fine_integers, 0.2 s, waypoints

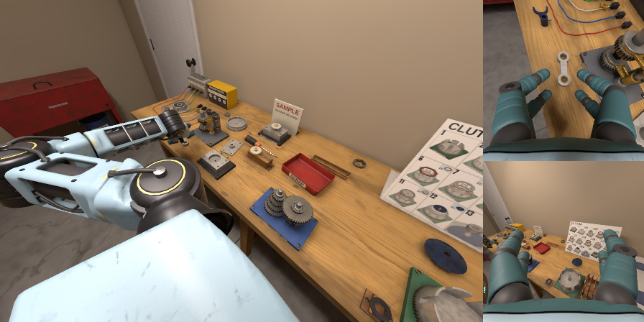R 334 -338 1349, 67 74 -7, 73 -68 -9, 112, tips 19 -66 131, 19 66 131, -19 66 131, -19 -66 131. L 159 708 961, 14 70 -70, 99 -7 12, 38, tips 19 27 131, 19 -27 131, -19 -27 131, -19 27 131. Base. Head 59 46. Camera 92 69 1396, 36 60 -72, 86 -51 0
33375,-33806,134898,-18084,-7031,-16207,11170,1858,-6585,13116,1857,6569,13122,-1857,6569,13122,-1857,-6569,13122,15910,70804,96108,-18218,-17826,-8832,3819,1851,2718,13124,1857,-2722,13116,-1857,-2710,13110,-1857,2706,13107,0,0,0,10307,7993

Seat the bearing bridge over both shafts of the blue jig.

33392,-33816,134896,-18082,-7032,-16210,11170,1858,-6583,13117,1857,6567,13123,-1857,6567,13123,-1857,-6567,13123,16183,72023,95735,-18724,-18315,-8059,3832,1855,2699,13121,1857,-2791,13079,-1857,-2785,13159,-1857,2697,13113,15,4,0,10299,7991
